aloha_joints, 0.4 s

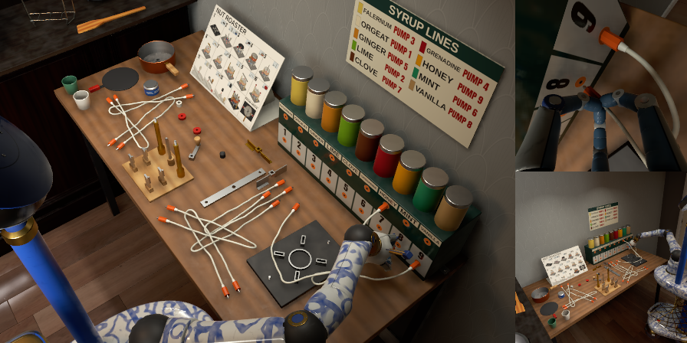R joints 48 70 72 84 89 -46 41, 737 -89 54, 58 0 -82, -82 -1 -58, 1, tips 0 -7 130, 9 2 135, -9 3 135. Torso joints 513. Base. Camera -20 -502 1324, 38 53 -76, 81 -59 0
[0.841, 1.220, 1.253, 1.465, 1.557, -0.802, 0.719, 0.01, 0.000, -0.007, 0.130, 0.009, 0.002, 0.135, -0.009, 0.003, 0.135, 0.513, 0.000, 0.000, 0.000]

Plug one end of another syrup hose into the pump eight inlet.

[0.823, 1.230, 1.254, 1.427, 1.580, -0.819, 0.685, 0.00, 0.000, -0.001, 0.126, -0.010, -0.005, 0.120, 0.009, -0.005, 0.120, 0.513, 0.000, 0.000, 0.000]
